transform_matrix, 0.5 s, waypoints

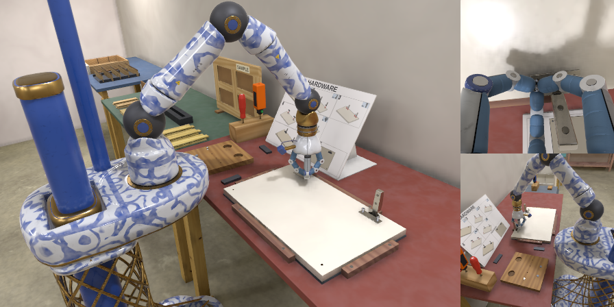R 509 -140 35, 0 0 -100, 61 79 0, 6, tips 0 -11 132, 8 5 132, -10 5 132. Base. Camera -160 -903 610, 42 80 -43, 87 -49 -8
matrix: -0.791 0.611 0.004 0.509 0.611 0.791 0.001 -0.140 -0.003 0.003 -1.000 0.035; gripper: 0.006; thumb: 0.000 -0.011 0.132; index: 0.008 0.005 0.132; middle: -0.010 0.005 0.132
base: 0.000 0.000 0.000

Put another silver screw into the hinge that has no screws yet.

matrix: -0.791 0.611 0.005 0.508 0.611 0.791 0.001 -0.139 -0.003 0.003 -1.000 0.031; gripper: 0.000; thumb: 0.000 -0.010 0.131; index: 0.006 0.004 0.131; middle: -0.007 0.005 0.131
